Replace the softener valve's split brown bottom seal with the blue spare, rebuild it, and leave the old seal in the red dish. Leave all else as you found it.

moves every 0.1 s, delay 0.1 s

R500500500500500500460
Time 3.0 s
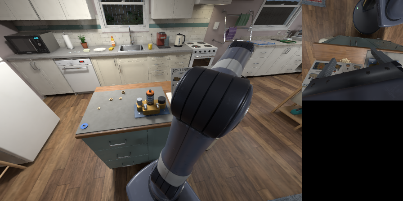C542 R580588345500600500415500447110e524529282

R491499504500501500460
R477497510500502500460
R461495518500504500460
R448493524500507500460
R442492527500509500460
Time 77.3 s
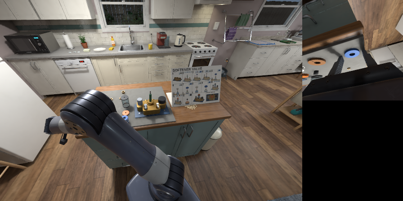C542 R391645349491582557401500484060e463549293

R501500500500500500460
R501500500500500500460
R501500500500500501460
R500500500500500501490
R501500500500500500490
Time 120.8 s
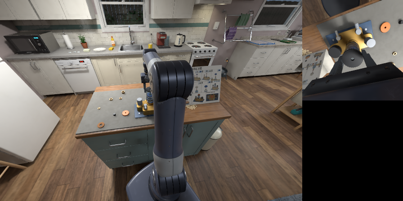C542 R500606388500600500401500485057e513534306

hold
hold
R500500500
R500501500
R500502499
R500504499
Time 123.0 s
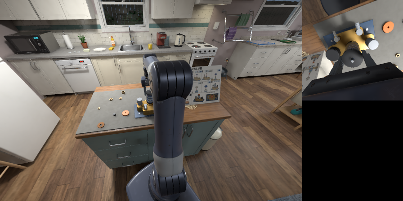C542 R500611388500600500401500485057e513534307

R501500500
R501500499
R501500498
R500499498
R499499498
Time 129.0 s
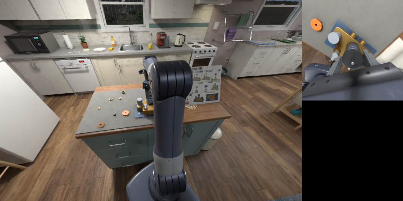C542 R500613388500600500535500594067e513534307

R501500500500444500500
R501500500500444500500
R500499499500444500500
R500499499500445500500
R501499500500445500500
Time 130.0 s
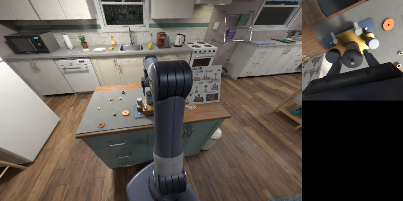C542 R500613388500600500402500481067e513534307

R501499499500444499500
R501500499500444499500
R500500500500445500500
R500500500500445500500
R500500499500445500500
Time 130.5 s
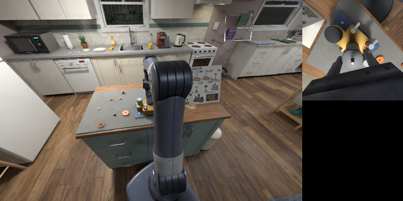C542 R500613388500600500468500405067e513534307

R500499499500444500500
R501499499501444500500
R501500500501444500500
R500500500500444500500
R500499500500445500500
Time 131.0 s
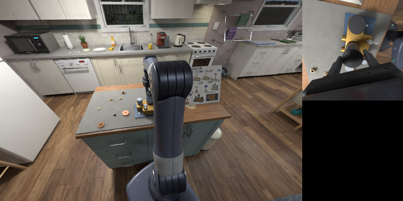C542 R501613388500600500567500425067e513534307

R500499499500459500500
R501500499500482500500
hold
hold
R500499499501501500460
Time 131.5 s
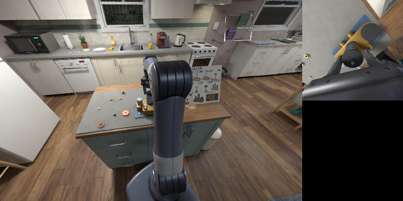C542 R501613388500600500594500465067e513534307

R500499499501500500460
R500499500500500500460
R501500500500500500460
R500500500500500500490
R500500500500515500490
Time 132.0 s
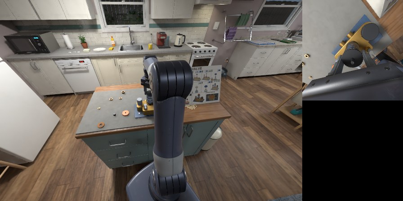C542 R501613388500600500593500464057e513534307

R500500500500538500490
R500500500500551500500
R501500500500554500500
R501500500500555500500
R501500500500556501500
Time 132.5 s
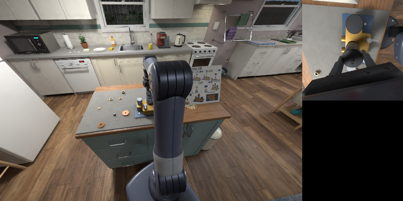C542 R500613388500600500540500408056e513534307

R501500500500555501500
R501500499500555500500
R501500499499556500500
R501500499499555501500
R501500499499555501500
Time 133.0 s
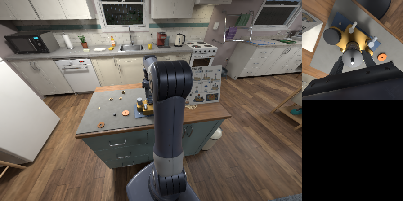C542 R501613388500600501441501420056e513534307

R501500499499556501500
R500500499499555501500
R500500498500556501500
R500500498500557501500
R500500498500556501500
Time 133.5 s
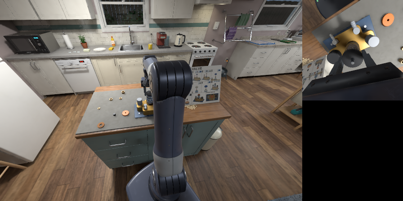C542 R501613388501600500401501512056e513534307

R500500499500555501500
R500500499500555501500
R499500499500556501500
R499500499501555501500
R499500499501556501500
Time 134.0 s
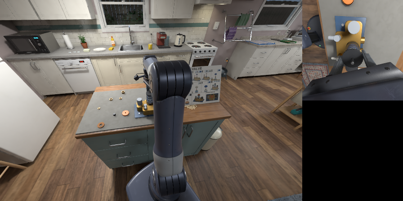C542 R501613388501600499462501592056e513535307

R499500499501556501500
R499500499501555500500
R499500500501555500500
R499500500500555500500
R499500500500556500500
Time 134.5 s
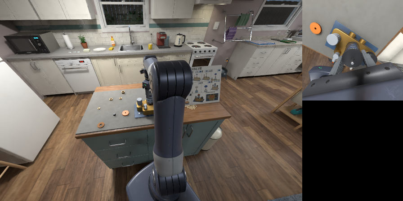C542 R501613388500600500562500579056e513534307

R499500500500540500500
R500500500501518500500
hold
R500500500500500500500
hold
R500500500500500500511
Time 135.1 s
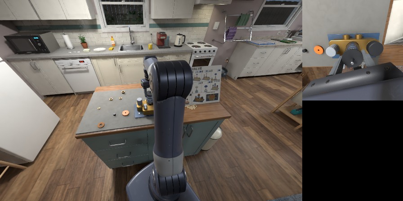C542 R501613388500600500591500542056e513534307

hold
hold
hold
R500499500500499500500
R500499500500485500500
R500500499500463500500
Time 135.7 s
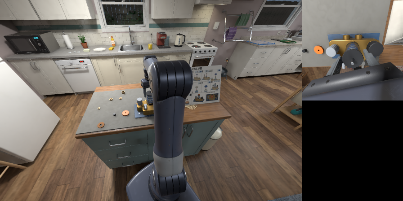C542 R500613388500600500591500542067e513534307

R501500499500448500500
R501499499501445500500
R501499500501444500500
R500500499500444500500
R500500500500444500500
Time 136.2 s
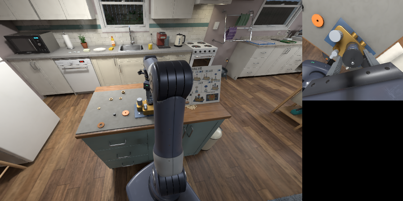C542 R501613388500600500524500597067e513534307

R500499500500445500500
R501499499500445500500
R500500499500445500500
R500500499501444500500
R500500500501444500500
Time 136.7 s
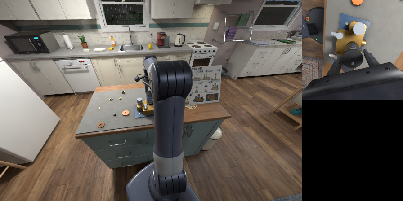C542 R500613388500600500428500569067e513534307

R501499500500445500500
R501499500500445499500
R501500499500444499500
R500500499500445500500
R500500500500445500500
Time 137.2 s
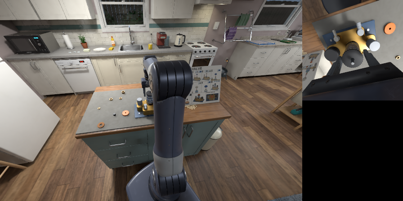C542 R501613388500600500404500471067e513534307

R500499500500444500500
R500499499500444500500
R501500499501444500500
R501500499501445500500
R500499500500444500500
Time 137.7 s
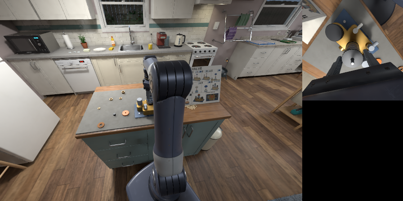C542 R500613388500600500478500403067e513534307

R500499500500445500500
R500500499500444500500
R501500499501445500500
R501500500501445500500
R501499500500459499500
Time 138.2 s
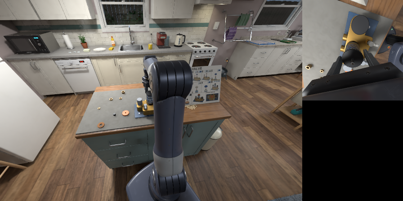C542 R500614388500600500574500433067e513534307

R500499499500482499500
hold
hold
R501500500500500501460
R501500500500500501460
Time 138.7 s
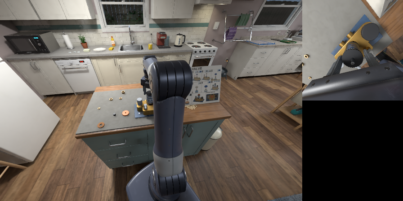C542 R500613388500600500593500464067e513534307

R500500500500500500460
R500499499500500500460
R500499499500500500490
R500499499500515500490
R500500499500538500490
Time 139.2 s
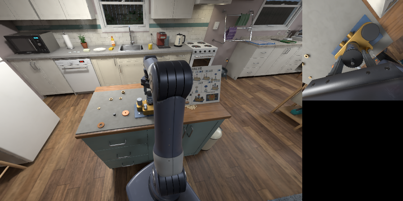C542 R500613388500600500594500465057e513534307

R500500499500551500500
R500500499500554500500
R500500499500555500500
R500500499499557500500
R500500499499556500500
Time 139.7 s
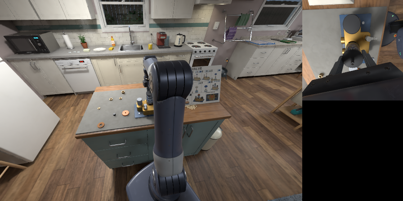C542 R500614388500600501531500405057e513534307

R500500499499555501500
R500500499499556501500
R500500499499556500500
R500500499499556500500
R500500499499555501500
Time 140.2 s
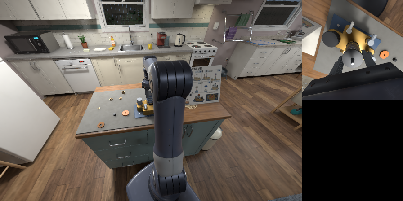C542 R501614388500600501432501427057e513534307

R500500499500556501500
R500500499500557501500
R500500499500556501500
R500500499500555501500
R500500499500556501500
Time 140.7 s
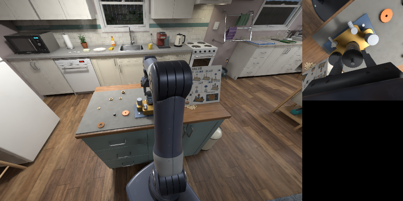C542 R501614388501600500402501522057e513534307

R500500499500555501500
R500500499500556501500
R500500499501556501500
R500500500501555501500
R500500500501556501500
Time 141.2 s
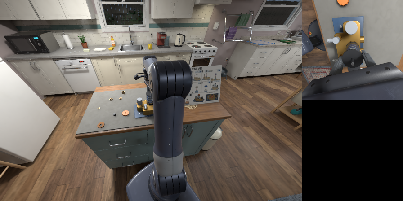C542 R501614388501600499471501596057e513535307

R500500500501556501500
R500500500501556500500
R500500500501555500500
R500500500500556500500
R500500499500541500500
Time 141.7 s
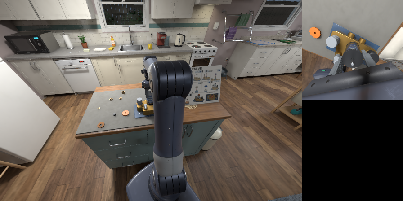C542 R500614388500600500569501572057e513535307

R500500499500518500500
R500500499500504500500
hold
R500500499500500500510
hold
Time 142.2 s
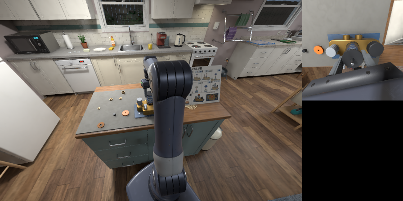C542 R500614388500600500591500542057e513534307

hold
hold
R501499500
R501499500500485500500
R500499500500463500500
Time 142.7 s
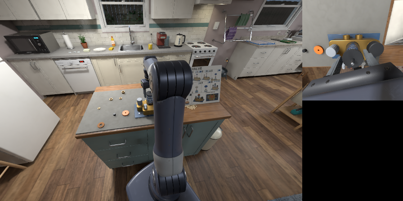C542 R501614388500600500590500544067e513534307

R500500500501449500500
R500500499501445500500
R501499499500444499500
R501499500500445499500
R500500500500445500500
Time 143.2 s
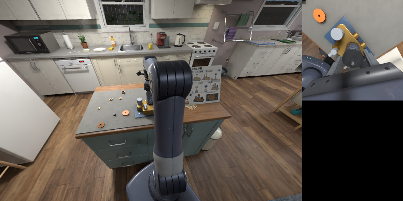C542 R501614388500600500514500599067e513534307

R500500499500445500500
R500499499500445500500
R500499499500444500500
R501500500500444500500
R501500500500444500500
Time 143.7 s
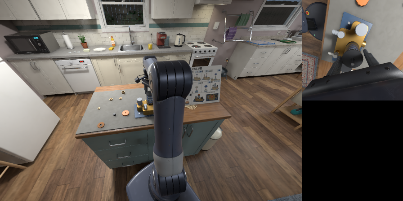C542 R500614388500600500421500561067e513534307

R500499500500445500500
R500499499500445500500
R501500499500444500500
R501500499500444500500
R500500500500445500500
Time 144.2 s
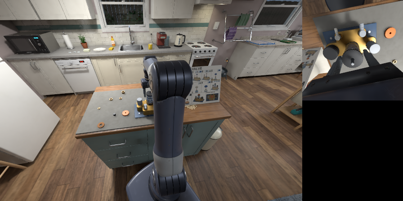C542 R501614388500600500408500461067e513534307

R500500500500445500500
R500499499501444500500
R501499499501444500500
R501499499500445500500
R501500500500445499500
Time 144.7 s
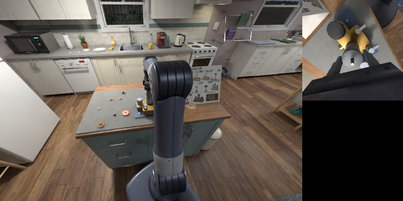C542 R501614388500600500489500401067e513534307

R500500500501445500500
R500500499500444500500
R501499499500444500500
R500499500501445500500
R500500500501459500500
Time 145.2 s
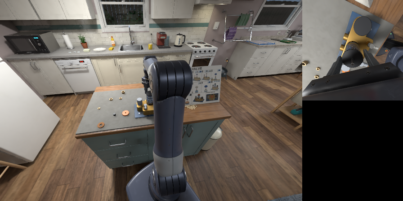C542 R501614388500600500581500441067e513534307

R500500499500482500500
hold
hold
R501499500500501500460
R501499500500500500460
R501500500500500500460
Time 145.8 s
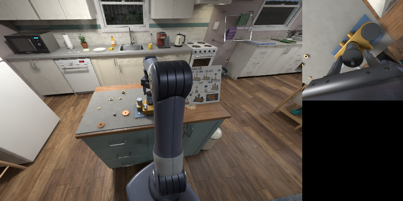C542 R500614388500600500593500464067e513534307

R500500499500500500460
R500500499500501500490
R500500499500516500490
R500500499500539500490
R500500499500553500500
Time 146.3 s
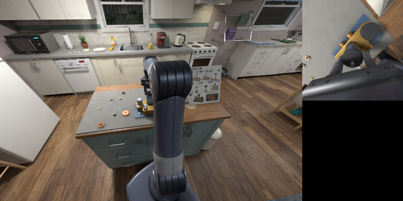C542 R500614388500600500590500456057e513534307

R500500499500557500500
R500500499500559500500
R500500499500558500500
R500501499500559500500
R500501499500559501500
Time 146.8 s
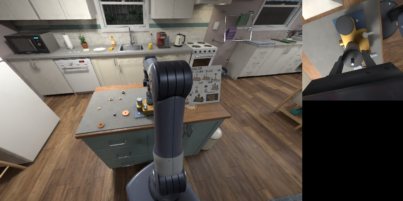C542 R500614388500600500505500400057e513534307

R500501499500558501500
R500501499499558501500
R500501499499558501500
R500500499499558501500
R500501499499557501500
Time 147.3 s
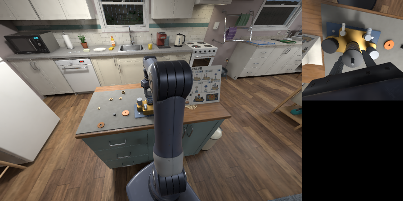C542 R501614388500600501413501451057e513534307

R500501499500557501500
R500501499500559501500
R500501499500558501500
R500501499500558501500
R500501499500558501500
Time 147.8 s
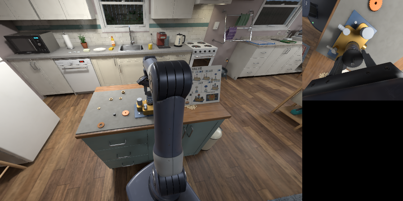C542 R501614388501600500417501555057e513534307

R500501500501558501500
R500501500501559501500
R500501500501559501500
R500500500501557500500
R500500500501543500500
